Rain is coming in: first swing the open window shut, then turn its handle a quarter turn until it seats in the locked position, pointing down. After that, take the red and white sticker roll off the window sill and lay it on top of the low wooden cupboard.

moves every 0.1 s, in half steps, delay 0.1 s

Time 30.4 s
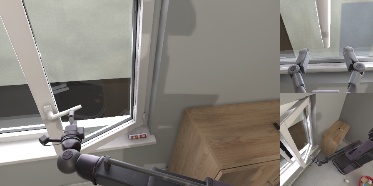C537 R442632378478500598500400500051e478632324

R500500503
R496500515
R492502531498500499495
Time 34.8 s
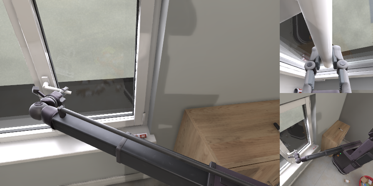C537 R414642431515524596547413514016e430631375

R471538499485498541500
R468536499485498541500
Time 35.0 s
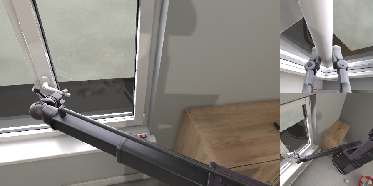C537 R412645430511530595558421518016e430631375

R465534497485498541500
R462532497485498541500
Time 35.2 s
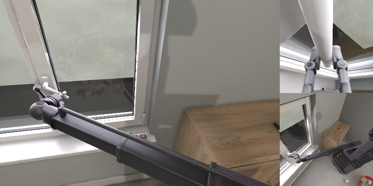C537 R410648430507535593569431521016e430631376

R461528496486498542500
R458526496486500542500
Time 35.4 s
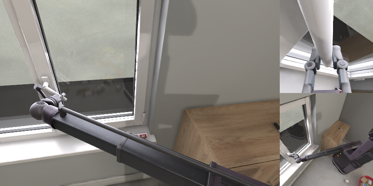C537 R408650429501540592578442524016e430632376

R455522494487500540500
R452520494487500540500
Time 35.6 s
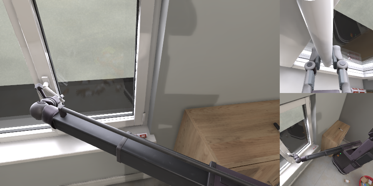C537 R405652429496543590585455526016e430632376

R450516493487500540500
R450512493489500542500
